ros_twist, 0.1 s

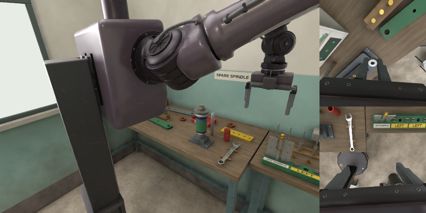R 436 -272 318, 0 0 -100, 26 -97 0, 110. L 412 591 164, -10 6 -99, -63 -78 2, 20. Base. Camera -155 -492 561, 52 77 -37, 81 -58 -8

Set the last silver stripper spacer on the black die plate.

right_twist: {linear: {x: 0.000, y: 0.000, z: 0.000}, angular: {x: 0.00, y: 0.00, z: 0.00}}
right_gripper: {position: 0.110}
left_twist: {linear: {x: -0.141, y: 0.200, z: -0.044}, angular: {x: 0.03, y: 0.09, z: 0.60}}
left_gripper: {position: 0.000}
cmd_vel: {linear: {x: 0.000, y: 0.000}, angular: {z: 0.00}}
